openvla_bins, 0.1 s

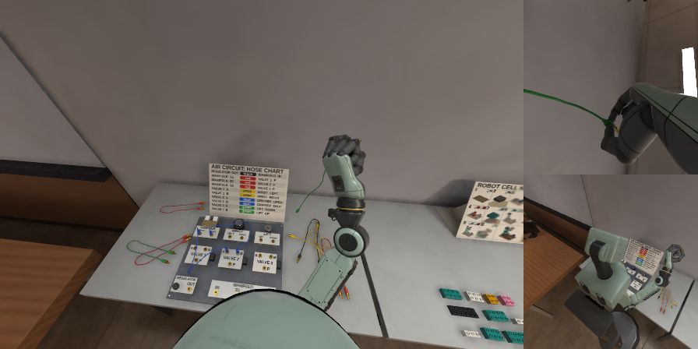R 256 -93 504, 58 -76 28, -74 -64 -20, 1, tips 23 41 129, 26 67 131, 8 55 75, -13 52 67. Base. Head 3 44. Camera 889, 0 -72 -70

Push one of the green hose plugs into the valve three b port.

128 128 128 128 128 128 0 128 128 128 128 128 128 128 128 128 128 128 128 128 128 128 128 128
